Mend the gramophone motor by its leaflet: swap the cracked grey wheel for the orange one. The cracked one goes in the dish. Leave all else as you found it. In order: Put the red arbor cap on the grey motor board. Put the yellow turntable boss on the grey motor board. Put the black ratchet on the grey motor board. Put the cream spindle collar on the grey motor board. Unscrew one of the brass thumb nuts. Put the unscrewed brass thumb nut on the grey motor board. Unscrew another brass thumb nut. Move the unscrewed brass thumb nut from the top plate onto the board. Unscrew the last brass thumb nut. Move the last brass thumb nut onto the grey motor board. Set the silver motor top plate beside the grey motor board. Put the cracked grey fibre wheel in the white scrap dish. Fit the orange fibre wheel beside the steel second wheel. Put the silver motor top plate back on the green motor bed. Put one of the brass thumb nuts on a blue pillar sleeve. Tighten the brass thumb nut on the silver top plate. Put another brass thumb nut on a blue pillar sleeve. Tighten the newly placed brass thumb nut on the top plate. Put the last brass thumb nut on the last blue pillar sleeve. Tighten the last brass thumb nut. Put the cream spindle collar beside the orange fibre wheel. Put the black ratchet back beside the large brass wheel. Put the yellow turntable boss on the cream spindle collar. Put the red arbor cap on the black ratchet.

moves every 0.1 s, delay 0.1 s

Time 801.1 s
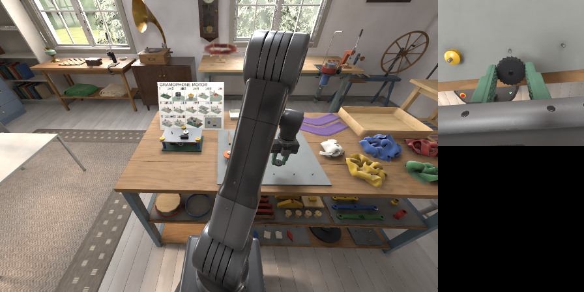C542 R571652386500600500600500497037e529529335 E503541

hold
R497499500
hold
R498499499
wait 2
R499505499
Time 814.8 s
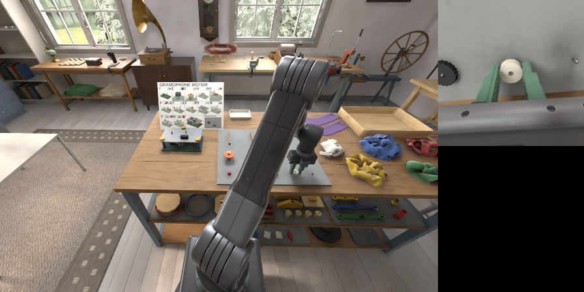C542 R596669386500600500600500497029e547543346 E503541

R499508499
R499505499
hold
hold
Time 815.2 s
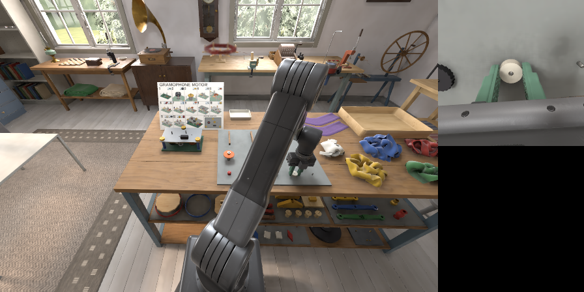C542 R596672386500600500600500497029e548544347 E503541

R499500499500500500515
hold
hold
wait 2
R499498499
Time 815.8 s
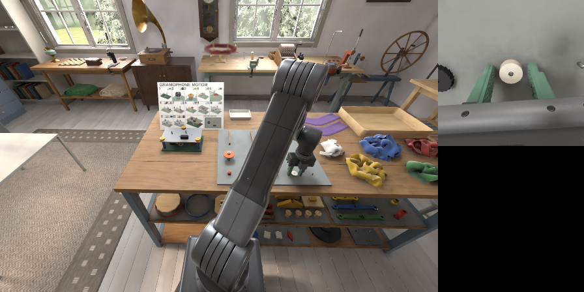C542 R596672386500600500600500497044e548544347 E503541

R499494499
R499488499
R494477501
R487467504
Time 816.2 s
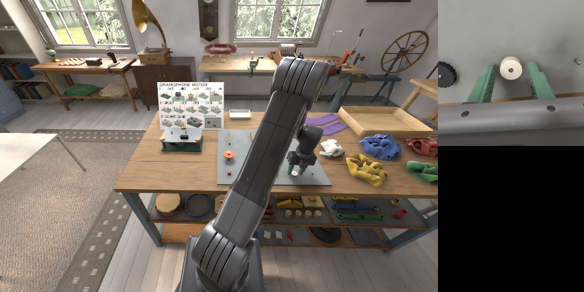C542 R595667386500600500600500497044e546541345 E503541

R475463509
R463467513
R455474517
R452480518
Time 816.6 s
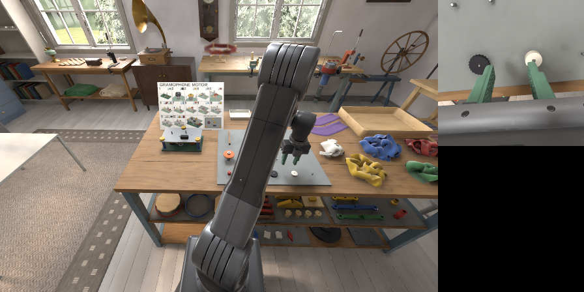C542 R581654392500600500600500497044e534533340 E503541

R452485517500507501500
R454489516500521501500
R457491516500534500500
R457492516500541500500
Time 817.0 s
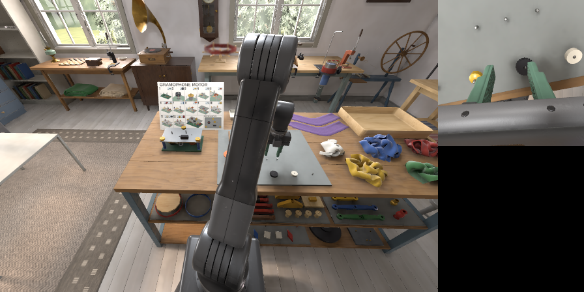C542 R562649399500600500595500469044e524530340 E503541

R455493516501544500500
R452494517501545500500
R450495518500544501500
R449495519500542501500
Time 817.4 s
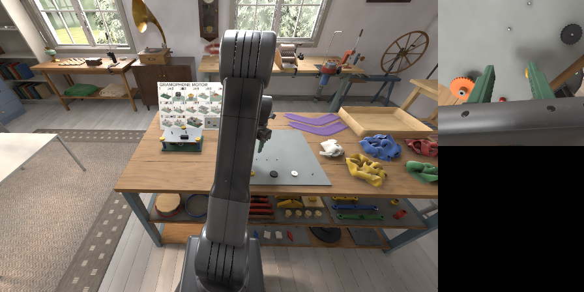C542 R542646407500600500557499418044e514529340 E503541

R449496519501541500500
R449496519501539500500
R449497519500537501500
R449498519500536501500
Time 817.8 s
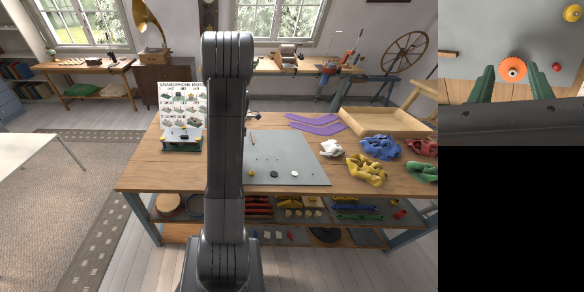C542 R520645416500600500503500400044e505530343 E503541

R449499519501534500500
R448499519501532500500
R448499519500531501500
R449499519500531501500
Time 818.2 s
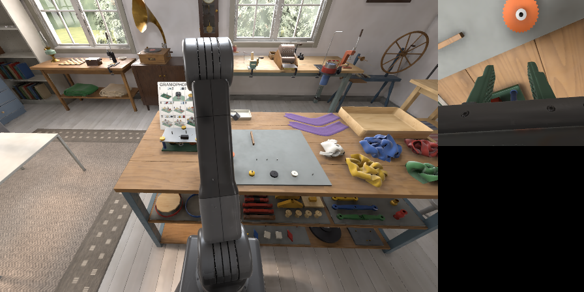C542 R498645424501600500456500410044e495534348 E503541

R451499519501530500500
R452499518501529500500
R460500514500524501500
R473500509500516501500
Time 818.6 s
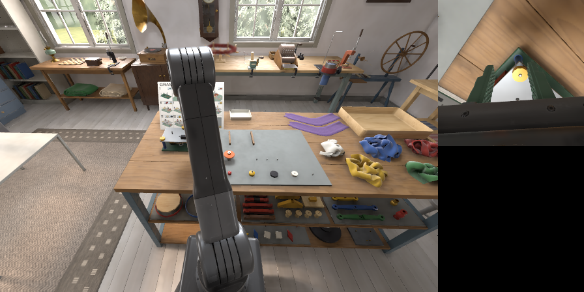C542 R478645432501600500424500435044e485539352 E503541

R486499505501509500500
hold
hold
R501499499500500501500
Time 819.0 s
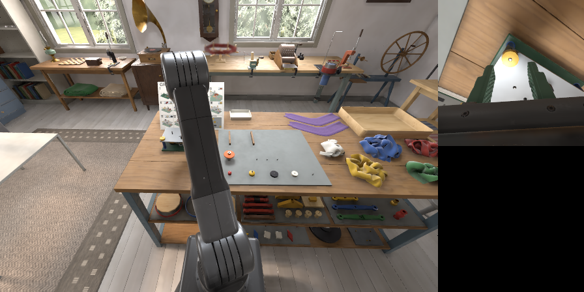C542 R474645433501600500419501442044e483540353 E503541

hold
hold
R501505499
R501511499
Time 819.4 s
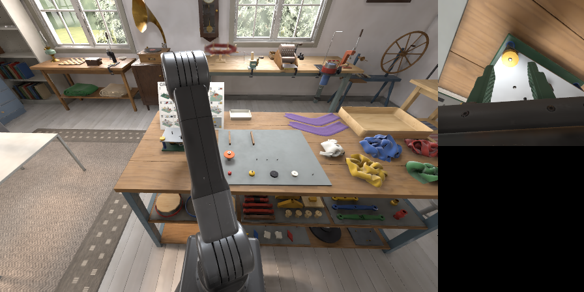C542 R474645433500600500419500442044e483541353 E503541

R501519499
R500522499
R500519499
R501512499
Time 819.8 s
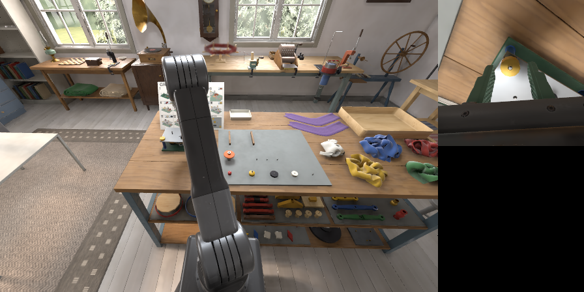C542 R474654433500600500419500442044e482544356 E503541

R501505499
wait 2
R500499499500500500460
R501499499500500500460
R501499499500500500460
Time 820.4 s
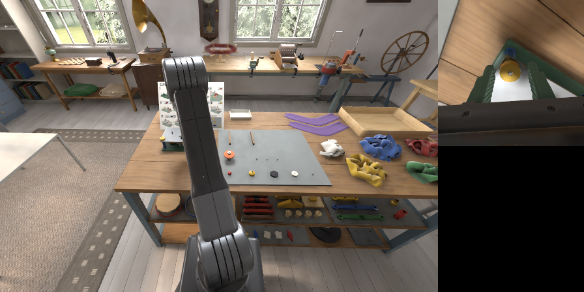C542 R474655433500600500419500442044e482544357 E503541

hold
R500499499500500500467
hold
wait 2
R500499499500488500500
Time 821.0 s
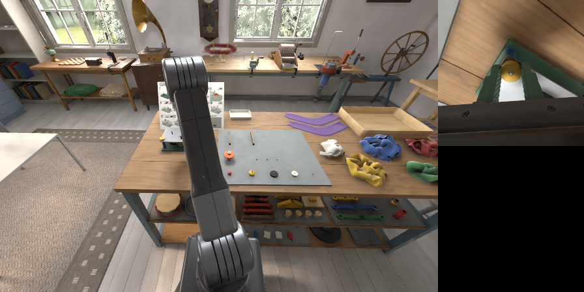C542 R474655433500600500419500442027e482544357 E503541

R500499499500473500500
R500499499500458500500
R500499499500447500500
R500499499500441500500
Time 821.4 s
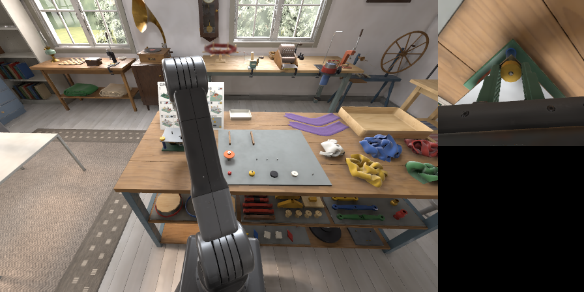C542 R474655433500600500453500412027e482544357 E503541

R500499499500440500500
R500499500500440500500
R500499500500440500500
R500499500500440500500
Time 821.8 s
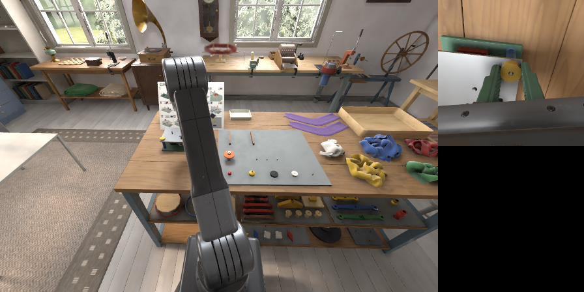C542 R474655433500600500539500408027e482544357 E503541

R500499500500440500500
R500499500500440500500
R500499500500440500500
R499499500500441500500
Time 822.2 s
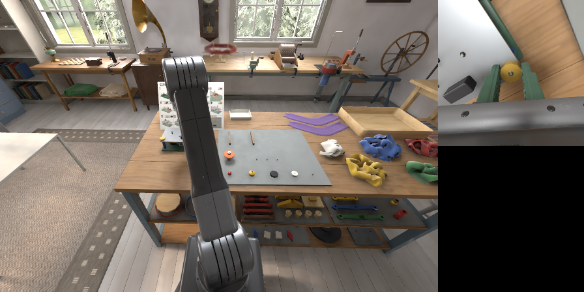C542 R474655433500600500596500472027e482544357 E503541

R499499500500441500500
R499499500500440500500
R499499500500440500500
R499499500500440500500
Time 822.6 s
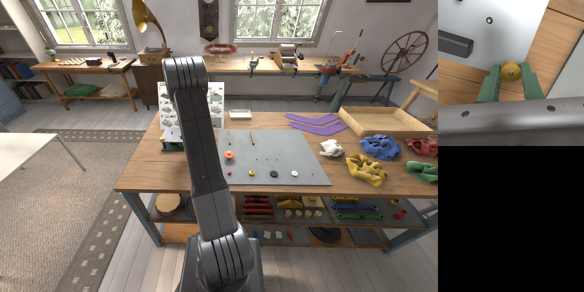C542 R474655433500600500583500556027e482544357 E503541

R499499500500440500500
R499499500500440501500
R499499500500440501500
R499499500500440501500
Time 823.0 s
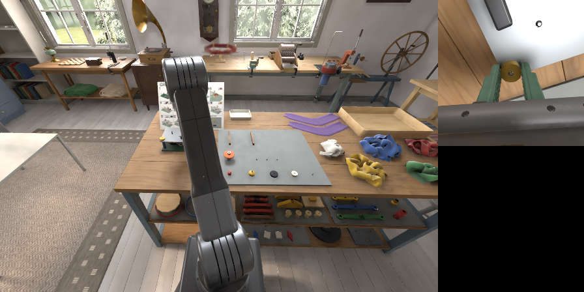C542 R474655433500600500509500600027e482544357 E503541

R499499500500440500500
R499499500500440500500
R499499499500440500500
R499499499500440500500
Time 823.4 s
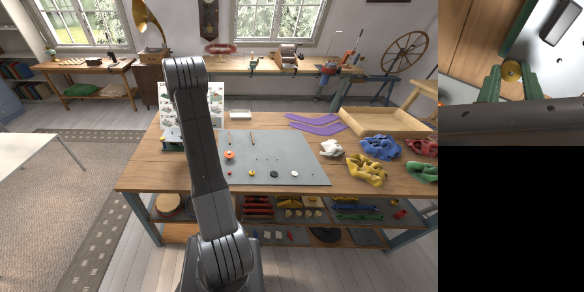C542 R474655433500600500429500570027e482544357 E503541

R499499499500442500500
R499499499500452500500
R499499499500465500500
R499499499500481500500
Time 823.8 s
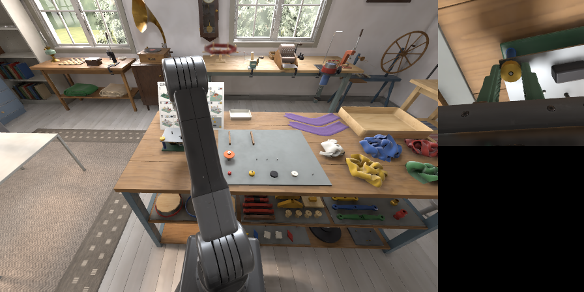C542 R474655433500600500400500501027e482544357 E503541

hold
hold
R499499499500501500514
R499499499500501500508
hold
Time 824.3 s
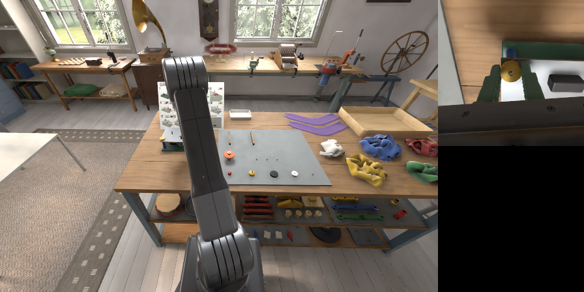C542 R474655433500600500400500491027e482544357 E503541

hold
R500499499500503500500
R501499499500517500500
R501499499500534500500
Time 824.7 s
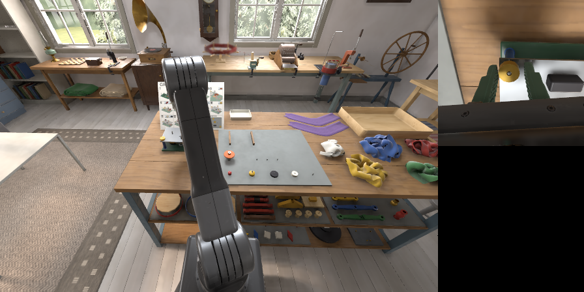C542 R474655433500600500400500495035e482544357 E503541

R501499499500548500500
R501499499500556500500
R501500499500559500500
R501500499500560500500
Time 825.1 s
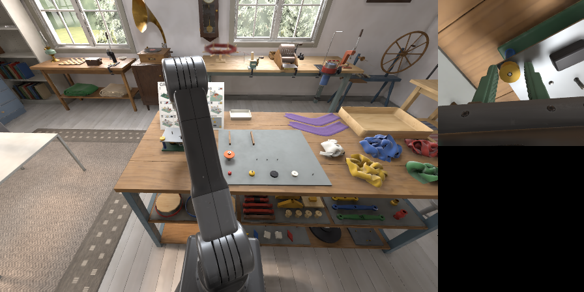C542 R474655433500600500422500563035e482544357 E503541

R500499499500560500500
R500499499500560500500
R501499499500560500500
R501499499500560500500
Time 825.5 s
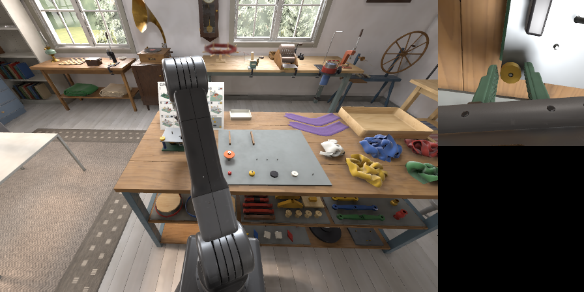C542 R474655433500600500499500600035e482544357 E503541

R501499500500560500500
R500499499500560500500
R500499499500560500500
R500499499500559500500
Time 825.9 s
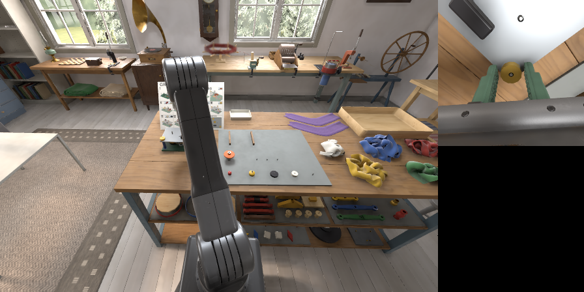C542 R474655433500600500577500564035e482544357 E503541

R501499499500559500500
R501499499500560500500
R501499499500560500500
R501499499500560500500
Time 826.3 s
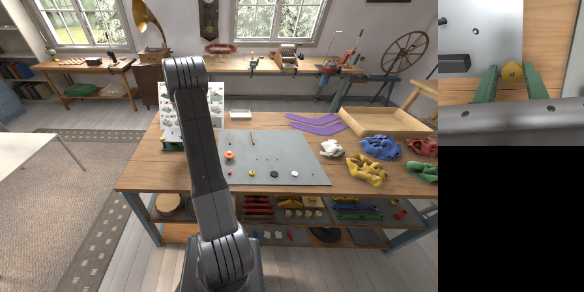C542 R474655433500600500598500481035e482544357 E503541

R501499499500560500500
R500499499500560500500
R500499499500560500500
R500500499500559500500
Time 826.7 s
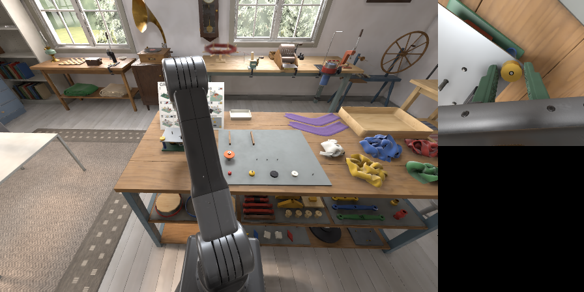C542 R474655433500600500547500412035e482544357 E503541

R501500499501552500500
R501499499501542500465
R501498499500525500500
hold
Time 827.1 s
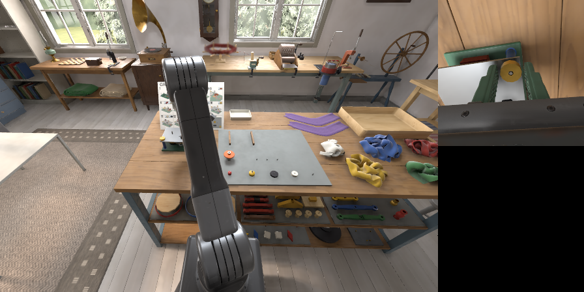C542 R474655433500600500479500402035e482544357 E503541

R500500499500501500500
hold
hold
R500500499500497500500
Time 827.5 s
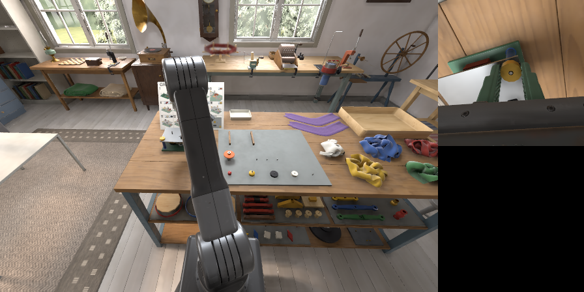C542 R474655433500600500476500403026e482544357 E503541

R500500499500483500500
R500500499500467500500
R500500499500453500500
R500500499500444500500
